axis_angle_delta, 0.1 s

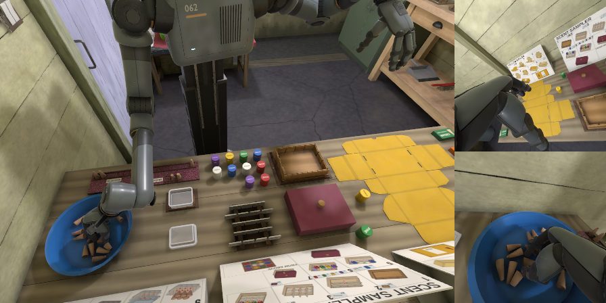R 453 -518 840, 36 -19 -91, -66 -74 -11, 9, tips 17 28 123, 25 65 125, 6 43 74, -13 40 67. L 371 420 1226, 1 0 -100, -98 -17 -1, 96, tips 17 13 122, 29 -106 123, 6 -107 125, -18 -107 121. Base. Camera 796 -207 1551, -59 21 -78, 35 94 -1

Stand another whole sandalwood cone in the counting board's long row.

right position: 0.0 0.0 0.0; gripper: 0.8; thumb: 0.0 0.1 0.0; index: -0.1 -0.3 -0.1; middle: 0.0 0.0 -0.1; ring: 0.0 0.0 0.0
left position: 0.0 0.0 0.0
base: 0.0 0.0 0.0
